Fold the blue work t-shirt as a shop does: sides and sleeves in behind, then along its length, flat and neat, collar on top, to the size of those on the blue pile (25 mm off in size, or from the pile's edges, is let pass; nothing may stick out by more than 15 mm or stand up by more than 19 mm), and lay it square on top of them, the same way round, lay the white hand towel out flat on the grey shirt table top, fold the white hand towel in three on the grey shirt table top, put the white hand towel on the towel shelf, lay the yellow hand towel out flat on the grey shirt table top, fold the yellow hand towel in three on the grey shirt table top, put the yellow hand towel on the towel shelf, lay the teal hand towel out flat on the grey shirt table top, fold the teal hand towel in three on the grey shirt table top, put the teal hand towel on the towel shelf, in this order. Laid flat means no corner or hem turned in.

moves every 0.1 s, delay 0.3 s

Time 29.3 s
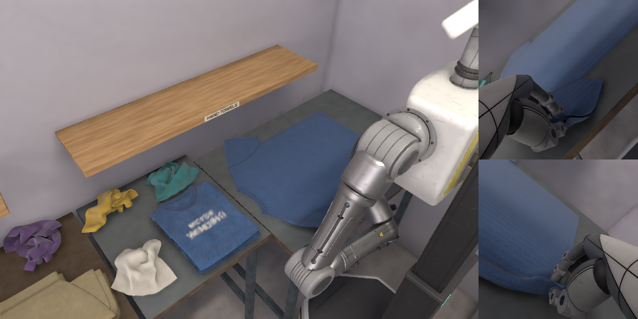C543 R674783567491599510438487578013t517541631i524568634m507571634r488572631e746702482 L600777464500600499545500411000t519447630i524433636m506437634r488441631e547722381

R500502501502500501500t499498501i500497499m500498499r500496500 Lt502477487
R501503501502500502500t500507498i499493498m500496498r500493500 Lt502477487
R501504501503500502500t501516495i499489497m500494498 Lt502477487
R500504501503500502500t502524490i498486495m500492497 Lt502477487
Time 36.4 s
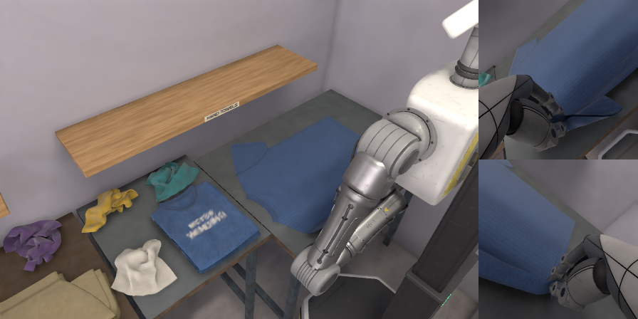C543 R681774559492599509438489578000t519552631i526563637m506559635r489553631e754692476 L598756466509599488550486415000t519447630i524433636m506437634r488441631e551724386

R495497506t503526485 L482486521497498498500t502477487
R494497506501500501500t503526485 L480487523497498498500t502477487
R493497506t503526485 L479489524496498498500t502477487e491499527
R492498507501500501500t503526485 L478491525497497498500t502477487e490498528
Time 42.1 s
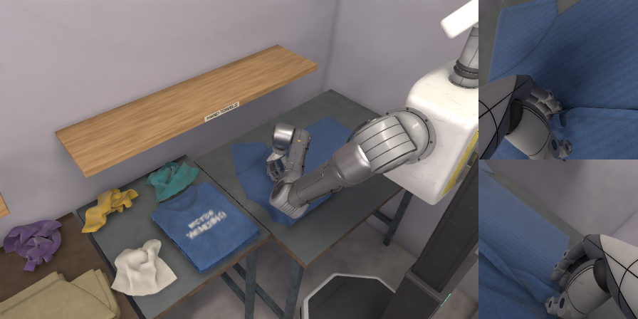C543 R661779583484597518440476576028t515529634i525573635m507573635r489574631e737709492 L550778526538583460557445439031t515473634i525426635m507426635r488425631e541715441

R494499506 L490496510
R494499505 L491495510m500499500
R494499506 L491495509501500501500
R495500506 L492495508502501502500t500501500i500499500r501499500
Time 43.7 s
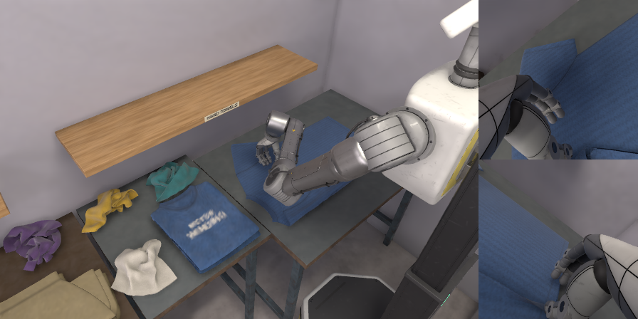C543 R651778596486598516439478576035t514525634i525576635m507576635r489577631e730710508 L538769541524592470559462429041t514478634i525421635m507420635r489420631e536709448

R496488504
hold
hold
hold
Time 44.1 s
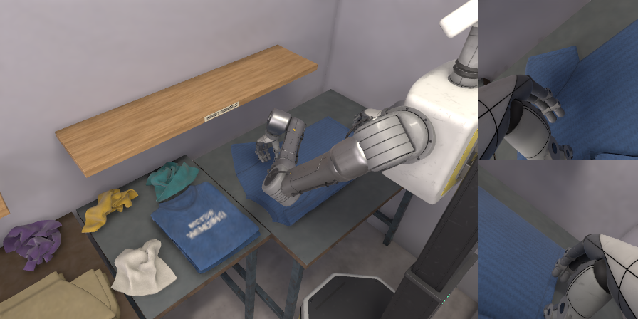C543 R647772600487598516439479577044t514521634i525581635m507581635r489582631e730708512 L537767542522594473558465427044t514479634i525419635m507419635r489419631e535709447

L502500497501500501500
L505501495502500502500
L509503490505500504500
L512505487507500506500e503511480
L513507485508500507500
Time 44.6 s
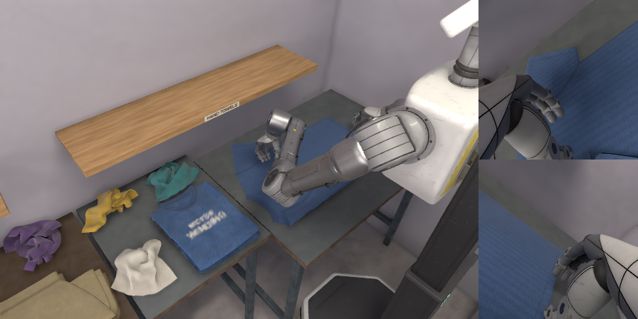C543 R647772600486598516439479576045t514520634i525581635m507581635r489582631e730708513 L538767541521594474559466426044t514480634i525419635m507419635r489419631e536710446

L513508485509500507500
L512509485509500507500
L511508487509500507500
L510508489509500507500
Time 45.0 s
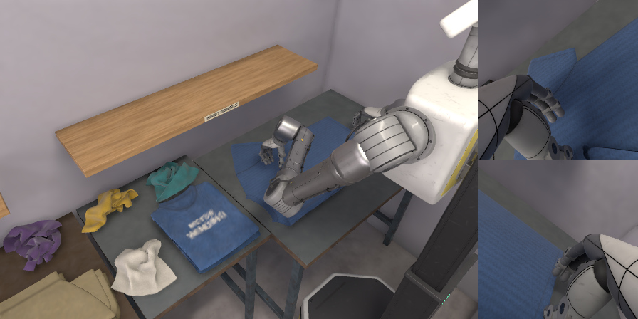C543 R647771600486598516439479576045t514520634i525581635m507581635r489582631e730708513 L542770537513598483561479424044t514480634i525419635m507419635r489419631e538716436

L509509491509500507500
L507511492509500507500
L506512493508500506500
L504512495507500505500
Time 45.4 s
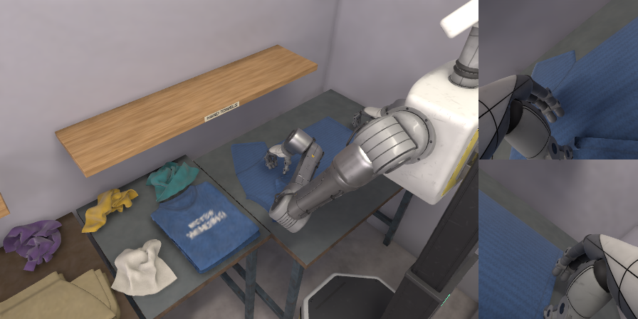C543 R647771600486598516439479576045t514520634i525581635m507581635r489582631e730708513 L546773533503600496562495422044t514480634i525419635m507419635r489419631e542720427

L503511496506500505500
L502509497504500503500
L501505498503500502500
L498503500502500501500
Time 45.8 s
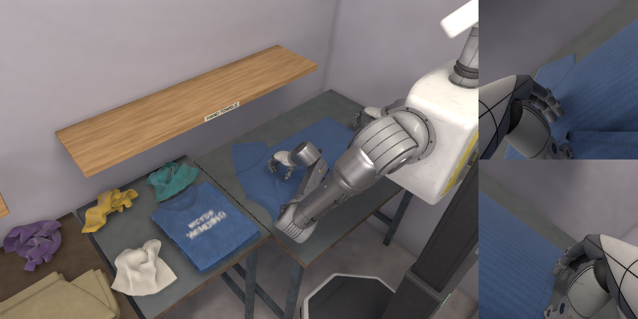C543 R647771600486598516439479576045t514520634i525581635m507581635r489582631e730708513 L547778532494600507562509422044t514480634i525419635m507419635r489419631e545723422

L496502502e496498503
L494500505
L493500506
L493499507
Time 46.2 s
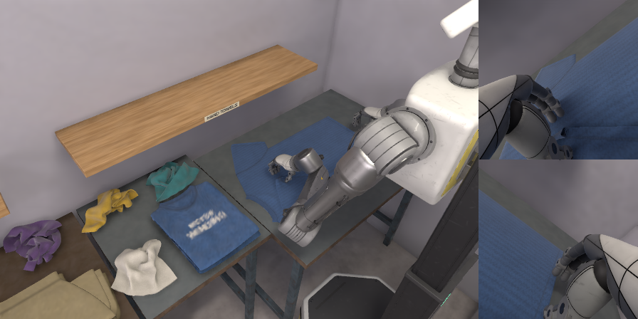C543 R647771600486598516439479576045t514520634i525581635m507581635r489582631e730708513 L547780532491599510562513423044t514480634i525419635m507419635r489419631e546723421

L493498508
L493498508
L493499507
L492499506
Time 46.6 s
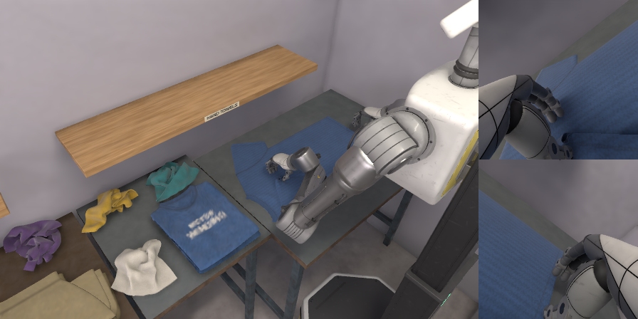C543 R647771600486598516439479576045t514520634i525581635m507581635r489582631e730708513 L545781535491599510562513423045t514480634i525419635m507419635r489419631e545722424

L492499506
L492499506
L493499506
L492499507
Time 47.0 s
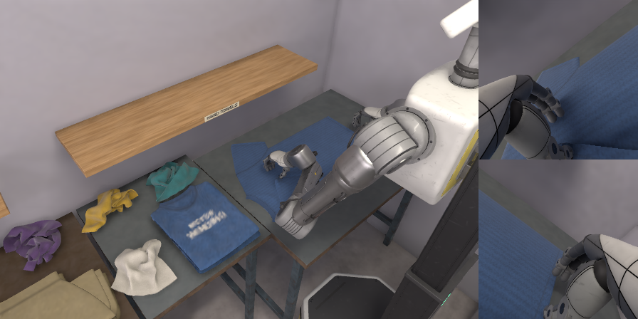C543 R647771600487598516439479576045t514520634i525581635m507581635r489582631e730708513 L542781538491599510562513423045t514480634i525419635m507419635r489419631e544721427

L492499507
L492499507e495495510
L493499507
L491494508500500500500
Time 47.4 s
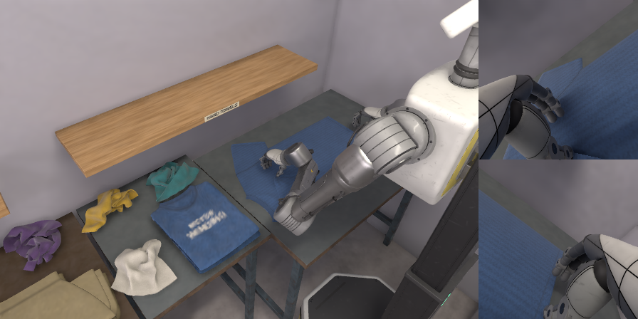C543 R647771600486598516439479576045t514520634i525581635m507581635r489582631e730708513 L538781542491599510562513423045t514480634i525419635m507419635r489419631e543720430

L489491509499500499500
L487489509498500498500
L486488510t500501500i500499500m500499500r500499500
L486488511499500499500
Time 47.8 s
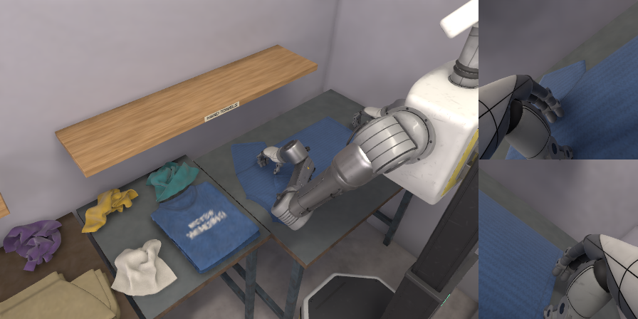C543 R647771600487598516439479576045t514520634i525581635m507581635r489582631e730708513 L535779545492599510562513423045t514480634i525419635m507419635r489419631e541718434

L487488511499500499500m500498500r500498500
L488489511498500499500t500501500i500499500
L488489510499500499500i500499500
L488489510499500499500t500502500i500498500m500498500r500498500
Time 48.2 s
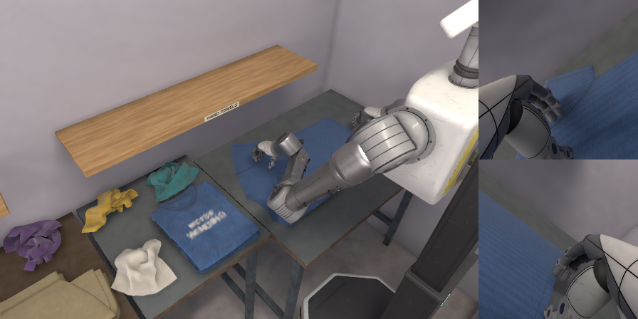C543 R647771600487598516439479576045t514520634i525581635m507581635r489582631e730708513 L530775550494600507562510422046t513480634i525418635m507418635r489418631e538715439

L489489509499500499500e492489513
L493493506
hold
hold
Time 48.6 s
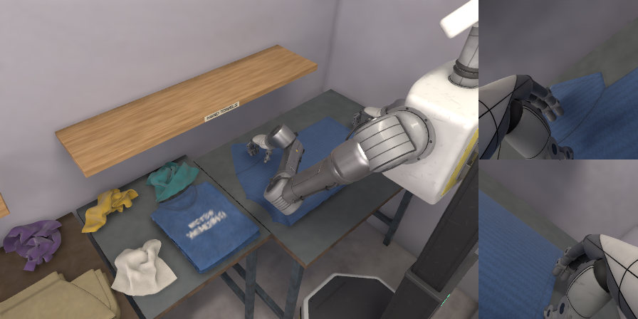C543 R647771600487598516439479576045t514520634i525581635m507581635r489582631e730708513 L525771555496600505562507422049t513482634i525416635m507416635r489416631e535711444

hold
hold
hold
R500498500
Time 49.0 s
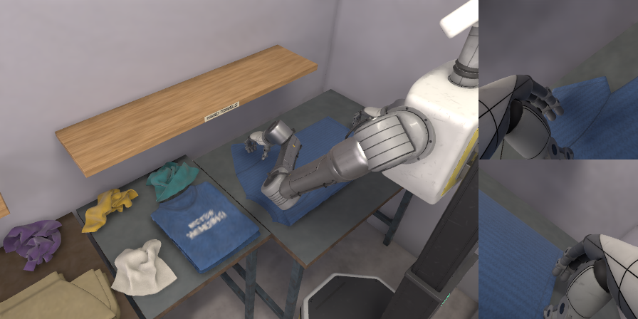C543 R647772600486598516439479576045t514520634i525581635m507581635r489582631e730708512 L524770556496600505562506422051t513482634i525416635m507415635r489415631e535710445

Re501502503 L500498499e499502501
R500498499e502504504 Le498505501
Re503506504 Le497507501
Re504506504 Le496508501
Re504508505 Le496510501
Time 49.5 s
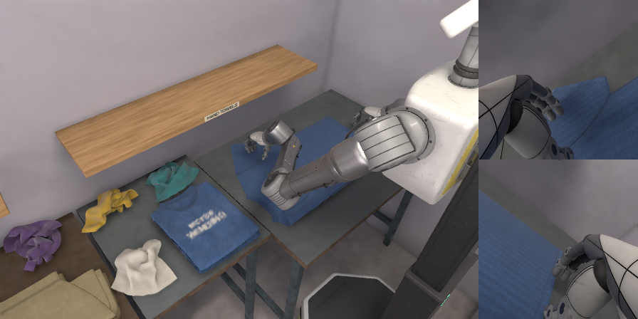C543 R647771601486598516439479576045t514520634i525581635m507581635r489582631e731709513 L524770556496600505562506422051t513482634i525416635m507415635r489415631e534711445

Re505509505 Le495512501
Re506510506 Le495513501
Re506510507 Le494514502
Re506511507 L500498499e494515502
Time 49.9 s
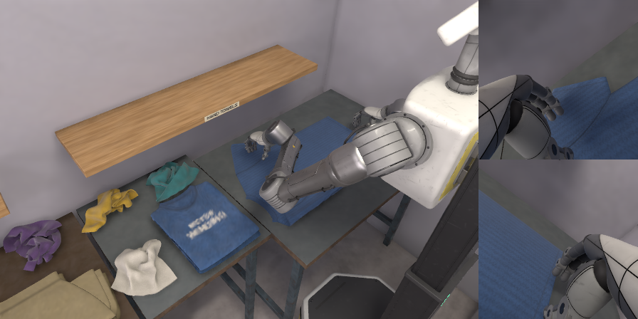C543 R647771601486598516439479576045t514520634i525581635m507581635r489582631e733712514 L524770556496600505562506422051t513482634i525416635m507415635r489415631e533716444

Re506511508 Le494516502
Re506512508 Le494516503
Re506512508 Le494516503
Re506511508 Le495516504
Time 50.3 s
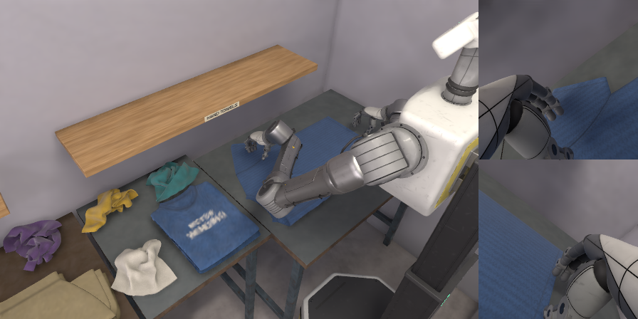C543 R647771601487598516439479576045t514520634i525581635m507581635r489582631e736716516 L524770556496600505562507422051t513482634i525416635m507415635r489415631e530722444

Re506511508 Le495516504
Re505511509 Le495516504
Re505511509 Le495516504
Re505510509 Le495515505
